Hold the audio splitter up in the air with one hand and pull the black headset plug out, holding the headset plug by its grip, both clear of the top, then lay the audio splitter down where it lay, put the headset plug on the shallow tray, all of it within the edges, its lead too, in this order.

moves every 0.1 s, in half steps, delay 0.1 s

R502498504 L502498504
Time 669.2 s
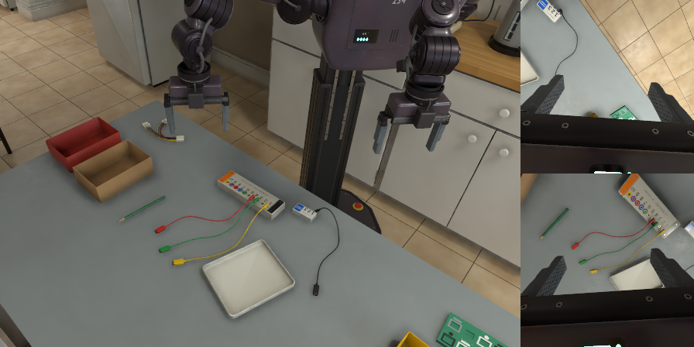C541 R470640447500600500599500511110e468548520 L583634426500600500599500511110e628539491

R503502503 L502502504
R503512503e500516494 L503512501e496518495
R502526504e502530495 L503528501e497534497
R501538502e502540495 L502538504e495544498
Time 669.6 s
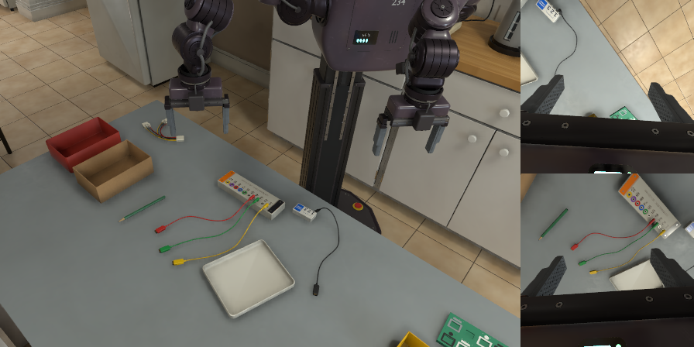C541 R470644447500600500599500511110e468551520 L583638425500600500599500511110e628542491

R501546502e499546492 L502548504e496548495
R502548504e497548493 L503550503e495548493
R502544504e500544494 L503544503e496546495
R503538501e501540493 L502538504e497544497
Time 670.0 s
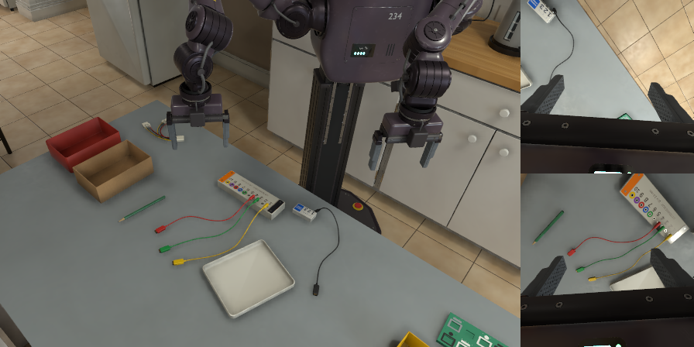C541 R470655447500600500599500511110e467561520 L583648426500600500599500511110e628552490

R503536503e501540493 L502536504e497544497
R502538504e500542494 L503540501e496546495
R502538504e500542496 L503540501e494546496
R501538502e500542496 L501540502e495544498
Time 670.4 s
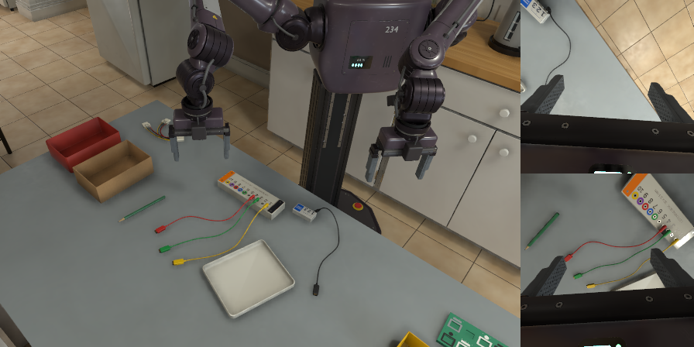C541 R470663447500600500599500511110e467567520 L583656426500600500599500511110e628559490

R501536502e502540495 L502536504e495544498
R502538504e500542494 L502538504e497546497
R502536504e500540496 L503536503e497544497
R503526501e503536497 L503528501e496540502
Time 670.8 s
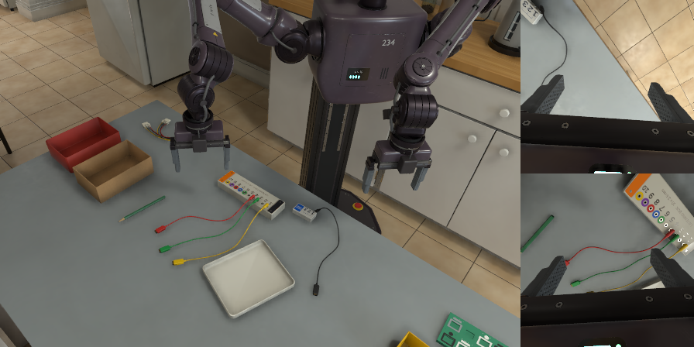C541 R470672447500600500599500511110e467579520 L583666426500600500599500511110e628570490

R503512501e505522496 L501514502e496526502
hold
hold
hold
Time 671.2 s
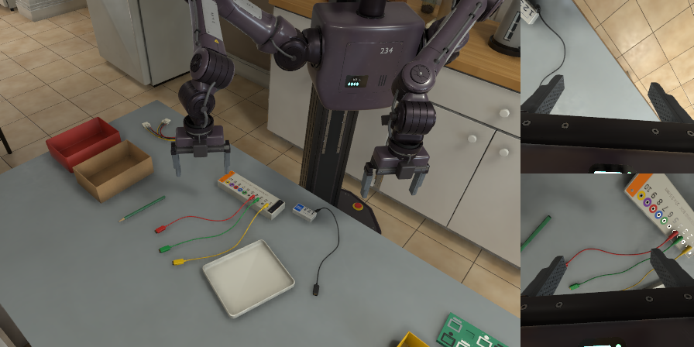C541 R470674447500600500599500511110e468581520 L583668425500600500599500511110e628573491

hold
L501500502500500500460
L492504508503494501460
L477508514506488504460
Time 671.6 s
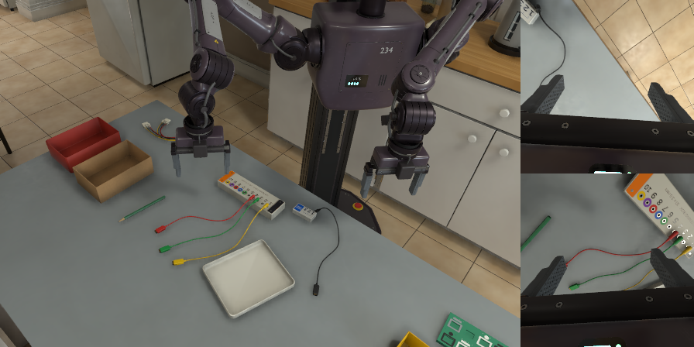C541 R470674447500600500599500511110e468581520 L582668426500600501599500513103e627573490

L459514521512480508460
L445520525517474510463
L440522527517470510500
L438522528517470510500
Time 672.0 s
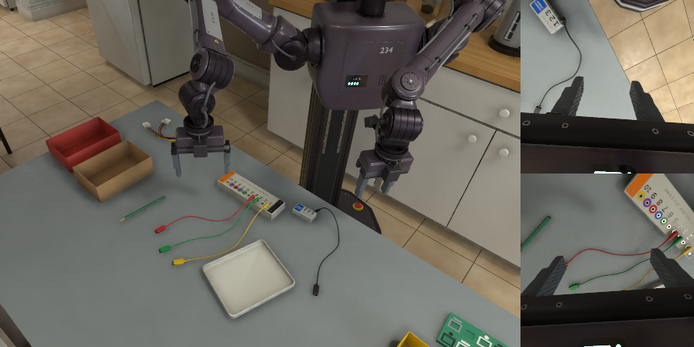C541 R470674447500600500599500511110e468581520 L571672430492599511595504531051e626579485

R502498504 L438522528517470510500
L438522528517468510500
L438520528518468512500
L438520528518470512500
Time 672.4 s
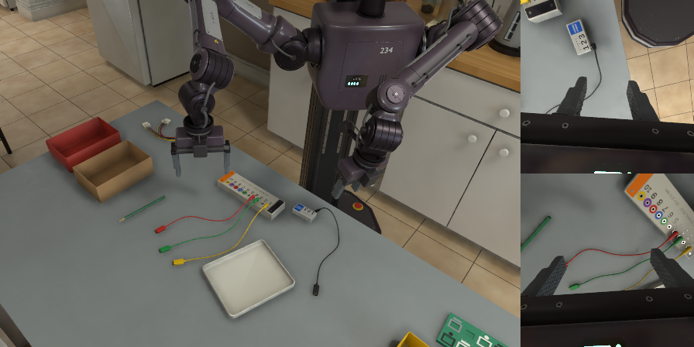C541 R470674447500600500599500511110e468581520 L556677436481596522584505554051e625588479

L437520526518470512500
L437520526518470512500
L439522525517470510500
L443524524516472508500
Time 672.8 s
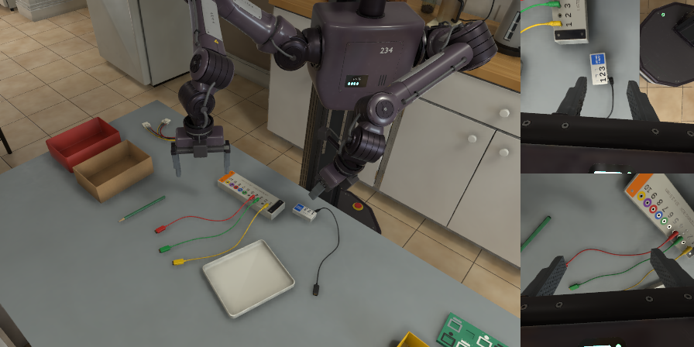C541 R470674447500600500599500511110e468581520 L544682441469591528571503570051e625596475

L458536519512480508500
L475548513507488506500
L490544506503494503500
L500532504
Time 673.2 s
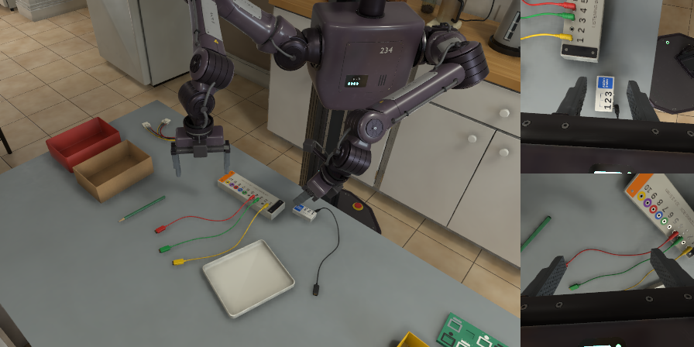C541 R470674447500600500599500511110e468581520 L535692444461587531561499579051e623608471

L503516501
hold
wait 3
L503498503
L504498505
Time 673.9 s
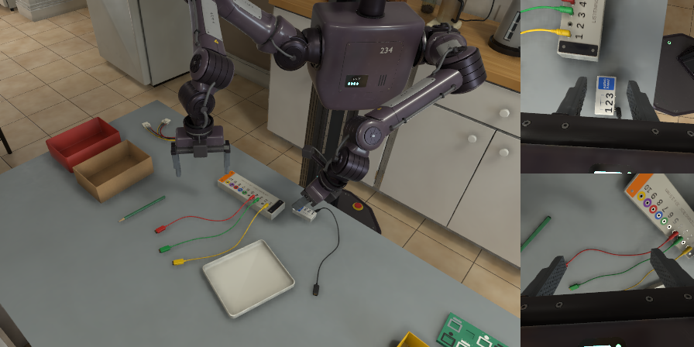C541 R470674447500600500599500511110e468581520 L535694444461587531561500579051e623609471

L504496505
hold
hold
hold
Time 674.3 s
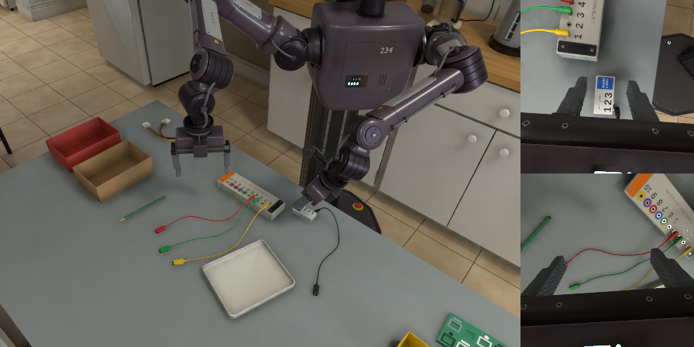C541 R470674447500600500599500511110e468581520 L535693444461587531561500579051e623609471

L500508504
L498516505500498500500
L496524506
L495530504
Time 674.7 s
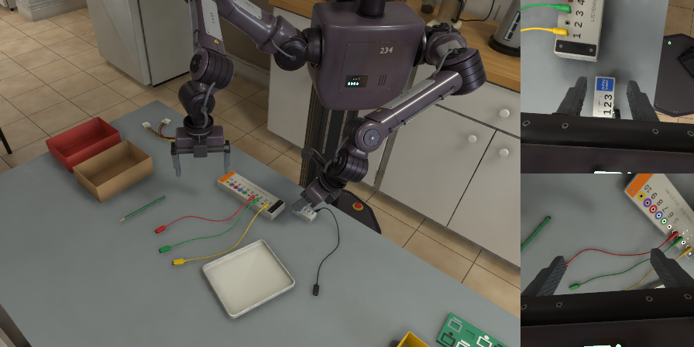C541 R470674447500600500599500511110e468581520 L535696444460587530560500580051e623610471

L496530506
L498524505
L502516504
L503510501
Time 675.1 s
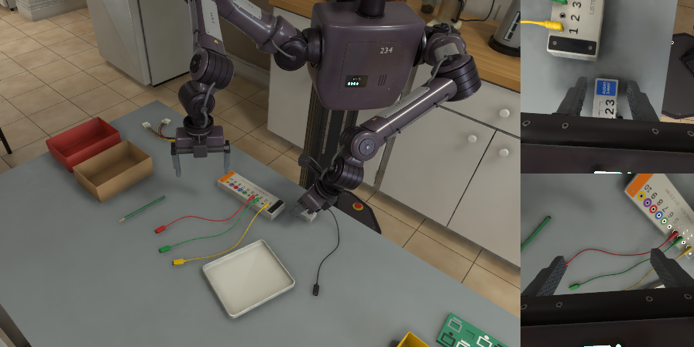C541 R470674447500600500599500511110e468581520 L534702445461587531560499580051e621614470

L503504501
hold
L502498504498500501460
L501498502498500501460
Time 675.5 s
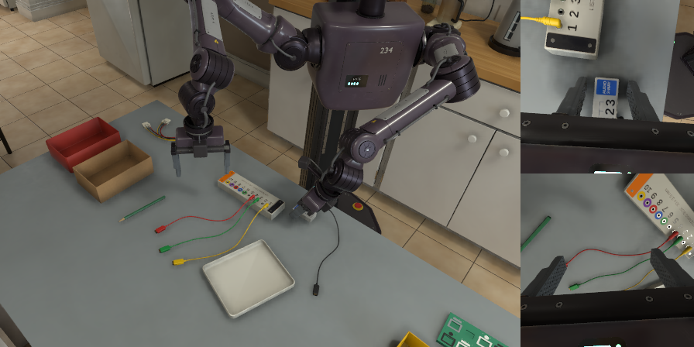C541 R470674447500600500599500511110e468581520 L534703445460587530560500580051e621614470

L503498501501500502460
hold
L503498503500500500460
L502498504500500500467
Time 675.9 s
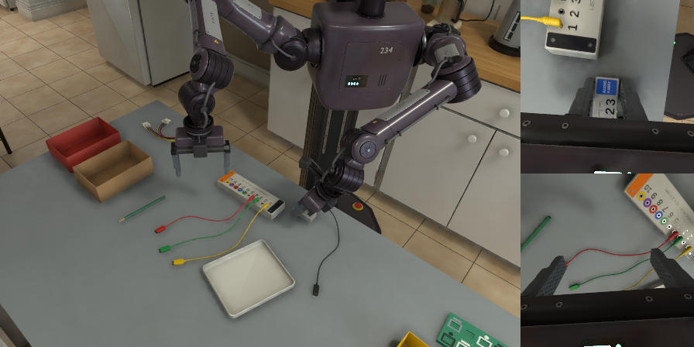C541 R470674447500600500599500511110e468581520 L534703445460586530560500580029e621615470

hold
hold
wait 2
R511490500496496502460 L501486502
R520482496491490504460 L501472502500498500500
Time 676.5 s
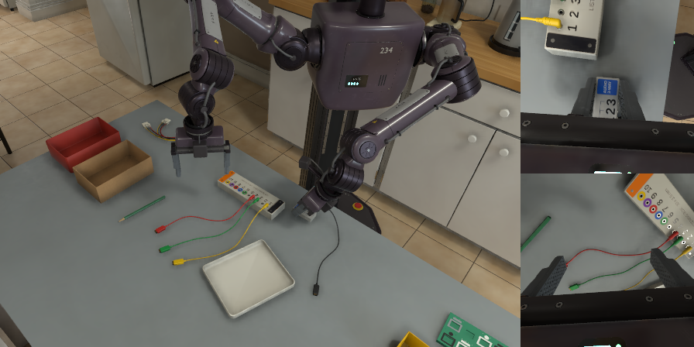C541 R471674447500600500599500511110e468581520 L534703445460586530560500580029e621615470

R531470492485482506460 L502454499501496502500
R543460489482476508500 L503440497503492503500
R549454487480472508500 L501432487511484506500
R548454485479472507460 L500428478516478508500
